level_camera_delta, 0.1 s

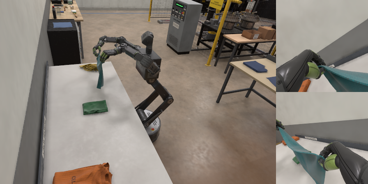R -352 858 1840, 30 65 -69, -82 -19 -54, 0, tips 15 44 122, 22 58 125, 4 57 124, -13 54 122, -28 56 109. L -255 751 1498, -51 82 -26, 71 57 41, 0, tips 15 -42 123, 21 -58 126, 4 -57 125, -12 -52 122, -27 -54 109. Base. Camera 2001, 5 58 81, 100 -8 0

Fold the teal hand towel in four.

R496491504510503513500t502515493i499489496m500496498l500500500 L501511498499504500499t502483492i499513495m500506497r500500500l500500500 B500500500
